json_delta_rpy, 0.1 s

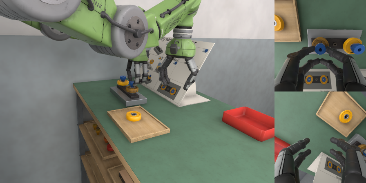R 476 -284 139, 0 0 -100, 0 100 0, 55, tips 18 -36 147, 18 35 147, -18 35 147, -18 -35 147. L 560 -91 89, 0 0 -100, 62 79 0, 22, tips 18 19 146, 18 -19 146, -18 -6 142, -18 6 142. Base. Camera -149 -426 323, 86 40 -33, 44 -90 5

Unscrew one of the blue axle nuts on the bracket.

{"left": {"position": {"x": 1.9, "y": 4.0, "z": 0.0}, "rotation": {"roll": -0.4, "pitch": -0.1, "yaw": 12.6}, "grip": 0.05, "index": {"index_x": 0.0, "index_y": 1.1, "index_z": -1.0}, "middle": {"middle_x": 0.0, "middle_y": 1.0, "middle_z": -1.0}, "ring": {"ring_x": 0.0, "ring_y": -1.0, "ring_z": -1.0}}}
